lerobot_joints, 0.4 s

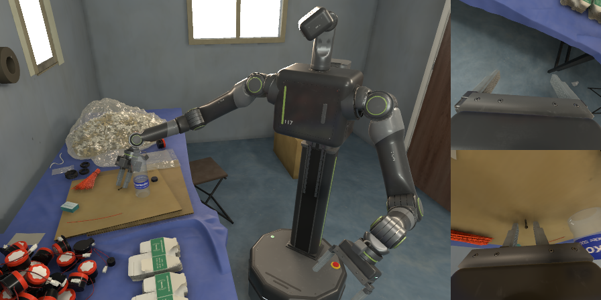R joints 16 55 49 78 -54 -45, 542 -659 32, 57 6 -82, -10 100 0, 31. L joints 18 28 95 -129 78 -18, 584 284 85, 47 -41 -78, -49 -86 16, 110. Torso joints 704. Camera 1209 372 786, -73 -51 -46, -57 82 0
{"right_j1.pos": 16.3, "right_j2.pos": 55.0, "right_j3.pos": 48.9, "right_j4.pos": 77.8, "right_j5.pos": -53.5, "right_j6.pos": -44.6, "right_grip.pos": 28, "left_j1.pos": 17.7, "left_j2.pos": 28.2, "left_j3.pos": 95.0, "left_j4.pos": -129.2, "left_j5.pos": 78.4, "left_j6.pos": -17.7, "left_grip.pos": 100, "t1.pos": 704.4}

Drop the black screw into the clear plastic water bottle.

{"right_j1.pos": 17.5, "right_j2.pos": 53.9, "right_j3.pos": 46.4, "right_j4.pos": 77.5, "right_j5.pos": -53.2, "right_j6.pos": -46.4, "right_grip.pos": 0, "left_j1.pos": 17.9, "left_j2.pos": 28.0, "left_j3.pos": 94.8, "left_j4.pos": -129.4, "left_j5.pos": 78.5, "left_j6.pos": -17.8, "left_grip.pos": 100, "t1.pos": 704.3}
